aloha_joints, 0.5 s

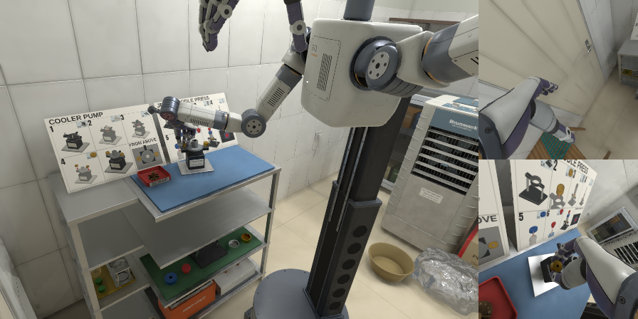R joints 28 2 9 74 -39 -114 103, 514 -387 140, 0 0 -100, -55 -83 0, 18, tips 14 31 124, 24 64 125, 6 64 125, -10 41 57, -22 41 52. L joints 11 115 19 108 109 -75 25, 443 401 646, 0 0 -100, -100 0 0, 96, tips 15 12 123, 21 -106 124, 4 -106 125, -13 -107 122, -28 -104 102. Torso joints 901. Camera 548 763 676, -22 -86 -47, -97 22 6
[0.194, 2.002, 0.324, 1.894, 1.895, -1.302, 0.444, 1.00, 0.015, 0.012, 0.123, 0.021, -0.106, 0.124, 0.004, -0.106, 0.125, -0.013, -0.107, 0.122, -0.028, -0.104, 0.102, 0.481, 0.042, 0.150, 1.294, -0.675, -1.990, 1.795, 0.19, 0.014, 0.031, 0.124, 0.024, 0.064, 0.125, 0.006, 0.064, 0.125, -0.010, 0.041, 0.057, -0.022, 0.041, 0.052, 0.901]

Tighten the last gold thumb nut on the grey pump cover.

[0.195, 2.003, 0.325, 1.895, 1.896, -1.303, 0.446, 1.00, 0.015, 0.012, 0.123, 0.021, -0.106, 0.124, 0.004, -0.106, 0.125, -0.013, -0.107, 0.122, -0.028, -0.104, 0.102, 0.418, 0.080, 0.080, 1.386, -0.623, -1.935, 1.657, 0.04, 0.014, 0.032, 0.124, 0.024, 0.063, 0.125, 0.006, 0.062, 0.125, -0.010, 0.042, 0.057, -0.022, 0.042, 0.051, 0.901]
